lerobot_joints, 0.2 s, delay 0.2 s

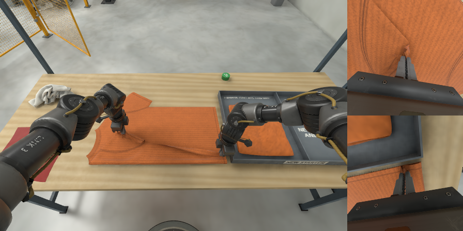R joints 71 24 -120 77 -49 -9 55, 497 -238 29, 0 0 -100, -100 -1 0, 4. L joints 66 5 -124 21 -53 21 31, 623 270 31, 0 0 -100, 100 1 0, 3. Torso joints 915. Base. Head 0 52. Camera 126 0 804, 62 0 -79, 0 -100 0
{"right_j1.pos": 70.8, "right_j2.pos": 23.6, "right_j3.pos": -120.5, "right_j4.pos": 77.2, "right_j5.pos": -49.1, "right_j6.pos": -9.2, "right_j7.pos": 54.6, "right_grip.pos": 4, "left_j1.pos": 66.3, "left_j2.pos": 5.3, "left_j3.pos": -123.7, "left_j4.pos": 21.1, "left_j5.pos": -52.7, "left_j6.pos": 21.0, "left_j7.pos": 30.7, "left_grip.pos": 2, "t1.pos": 915.5, "forward.pos": 0.0, "left.pos": 0.0, "turn_left.pos": 0.0, "pan.pos": -0.1, "tilt.pos": 52.0}

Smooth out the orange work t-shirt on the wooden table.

{"right_j1.pos": 70.7, "right_j2.pos": 23.5, "right_j3.pos": -120.5, "right_j4.pos": 76.9, "right_j5.pos": -49.1, "right_j6.pos": -9.1, "right_j7.pos": 54.5, "right_grip.pos": 0, "left_j1.pos": 65.7, "left_j2.pos": 4.1, "left_j3.pos": -125.9, "left_j4.pos": 18.8, "left_j5.pos": -51.9, "left_j6.pos": 23.1, "left_j7.pos": 31.3, "left_grip.pos": 0, "t1.pos": 915.7, "forward.pos": 0.0, "left.pos": 0.0, "turn_left.pos": 0.0, "pan.pos": -0.1, "tilt.pos": 52.0}
